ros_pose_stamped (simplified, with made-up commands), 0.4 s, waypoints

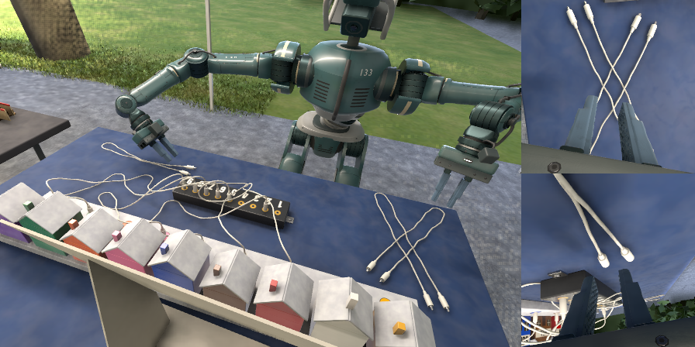R 413 -502 57, 7 72 -69, -100 10 0, 24. L 466 293 171, 34 -12 -93, -33 -94 0, 24. Base. Camera 1067 -26 597, -77 -19 -62, -29 96 7
right_pose: {position: {x: 0.4125, y: -0.5022, z: 0.0570}, orientation: {x: -0.617, y: 0.680, z: 0.266, w: 0.292}}
right_gripper: {position: 0.0239}
left_pose: {position: {x: 0.4658, y: 0.2931, z: 0.1711}, orientation: {x: 0.969, y: -0.167, z: 0.180, w: 0.032}}
left_gripper: {position: 0.0239}
base: {forward: 0.0000, left: 0.0000, turn_left: 0.000}

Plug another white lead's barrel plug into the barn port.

right_pose: {position: {x: 0.4229, y: -0.4630, z: 0.0374}, orientation: {x: -0.620, y: 0.677, z: 0.268, w: 0.291}}
left_pose: {position: {x: 0.4659, y: 0.2930, z: 0.1711}, orientation: {x: 0.969, y: -0.167, z: 0.180, w: 0.031}}
base: {forward: 0.0001, left: 0.0000, turn_left: 0.000}
